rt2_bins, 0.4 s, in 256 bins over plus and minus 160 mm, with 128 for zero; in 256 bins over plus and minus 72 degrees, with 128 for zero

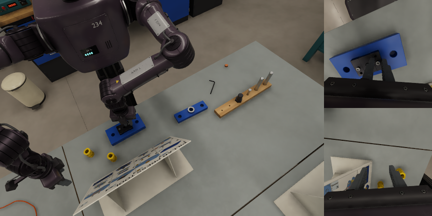R 479 -314 167, 0 0 -100, -95 -30 0, 52. L 312 -22 52, -1 0 -100, 34 94 0, 17. Base. Camera 792 17 856, -51 16 -85, 42 90 -9

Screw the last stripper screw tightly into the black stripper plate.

0 128 128 128 128 128 128 135 128 128 128 128 127 213 216 128 128 128
